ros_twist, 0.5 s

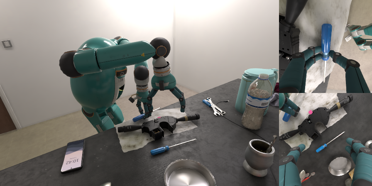R 509 -425 167, 8 10 -99, 100 1 8, 109, tips 0 -64 146, 12 62 147, -12 62 147. L 370 -284 26, -2 0 -100, -78 63 1, 15, tips 0 17 146, 12 -16 147, -12 -16 147. Camera 582 -973 493, -28 86 -42, 96 28 -8

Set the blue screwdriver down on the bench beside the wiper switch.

right_twist: {linear: {x: 0.000, y: 0.000, z: 0.000}, angular: {x: 0.00, y: 0.00, z: 0.00}}
right_gripper: {position: 0.077}
right_thumb: {thumb_x: 0.000, thumb_y: 0.021, thumb_z: 0.001}
right_index: {index_x: 0.000, index_y: -0.036, index_z: -0.004}
right_middle: {middle_x: 0.000, middle_y: -0.039, middle_z: -0.010}
left_twist: {linear: {x: 0.005, y: -0.004, z: -0.016}, angular: {x: 0.00, y: 0.00, z: 0.00}}
left_gripper: {position: 0.000}
left_thumb: {thumb_x: 0.000, thumb_y: 0.002, thumb_z: 0.002}
left_index: {index_x: 0.000, index_y: 0.002, index_z: -0.001}
left_middle: {middle_x: 0.000, middle_y: 0.000, middle_z: 0.000}
